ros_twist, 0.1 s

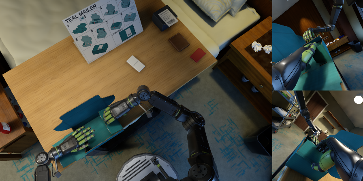R 470 -72 97, 8 50 -86, 1 86 51, 49, tips 15 12 124, 21 78 125, 4 75 125, -12 76 122, -27 77 109. L 467 117 2, -13 -62 -78, -3 79 -62, 28, tips 50 -105 74, 27 -143 97, 5 -154 102, -18 -145 98, -41 -125 80. Base. Camera 264 -67 1125, 25 -18 -95, -58 -81 1

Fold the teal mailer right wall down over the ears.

right_twist: {linear: {x: -0.002, y: -0.012, z: -0.057}, angular: {x: 0.25, y: 0.04, z: 0.00}}
right_gripper: {position: 0.049}
right_thumb: {thumb_x: -0.001, thumb_y: 0.022, thumb_z: -0.002}
right_index: {index_x: 0.000, index_y: -0.014, index_z: 0.001}
right_middle: {middle_x: 0.000, middle_y: -0.022, middle_z: 0.001}
right_ring: {ring_x: 0.000, ring_y: -0.022, ring_z: 0.000}
right_little: {little_x: 0.008, little_y: -0.025, little_z: 0.000}
left_twist: {linear: {x: 0.000, y: 0.000, z: 0.000}, angular: {x: 0.00, y: 0.00, z: 0.00}}
left_gripper: {position: 0.030}
left_thumb: {thumb_x: 0.000, thumb_y: 0.000, thumb_z: 0.000}
left_index: {index_x: 0.000, index_y: 0.000, index_z: 0.000}
left_middle: {middle_x: 0.000, middle_y: 0.000, middle_z: 0.000}
left_ring: {ring_x: 0.000, ring_y: 0.000, ring_z: 0.000}
left_little: {little_x: 0.000, little_y: 0.000, little_z: 0.000}
cmd_vel: {linear: {x: 0.000, y: 0.000}, angular: {z: 0.00}}
